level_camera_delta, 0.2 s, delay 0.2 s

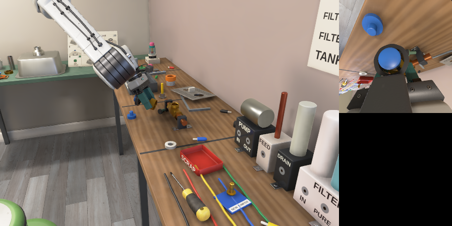R -86 433 1051, 47 87 -15, 31 -1 95, 45. Camera 497, -1 41 91, 100 1 0

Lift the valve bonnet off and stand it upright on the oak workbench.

R502474485518533536490
